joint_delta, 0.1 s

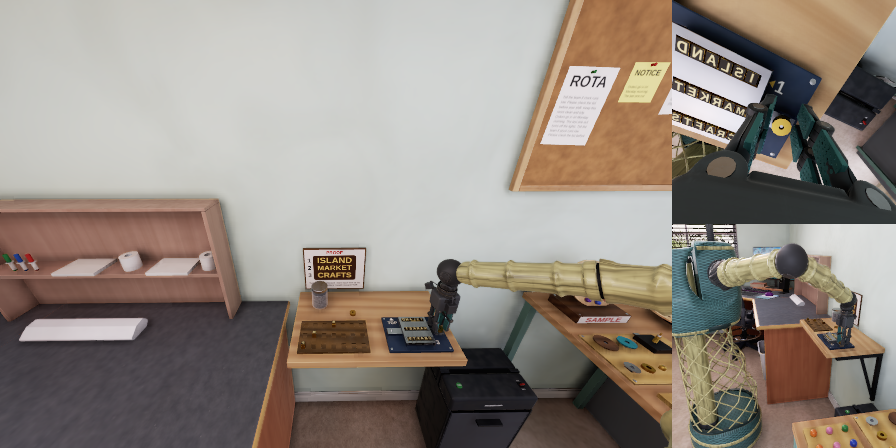R joints 130 72 28 106 -85 -65 -148, 628 -557 45, -1 0 -100, -11 -99 0, 31. Torso joints 716. Base. Camera 140 -26 729, 88 -24 -41, -26 -96 0

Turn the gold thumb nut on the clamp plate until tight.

R504505497497503499712469 B500500500
